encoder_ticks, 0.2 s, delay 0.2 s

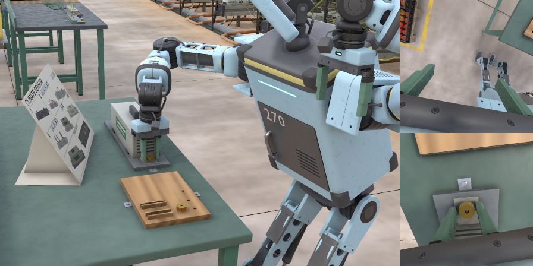R joints 111 66 -101 123 -98 80 151, 401 -302 38, 0 0 -100, 100 -4 0, 34. L joints 30 118 35 116 -44 110 -138, 282 367 402, 0 0 -100, 0 -100 0, 110. Torso joints 439. Base. Camera 1115 1163 754, -49 -79 -36, -86 51 4
3312,2796,901,3451,937,2958,3760,34,2387,3387,2446,3366,1547,3300,473,110,439,0,0,2048

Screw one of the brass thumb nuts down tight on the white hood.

3335,2794,880,3451,944,2952,3167,39,2389,3388,2448,3364,1549,3302,473,110,438,0,0,2048
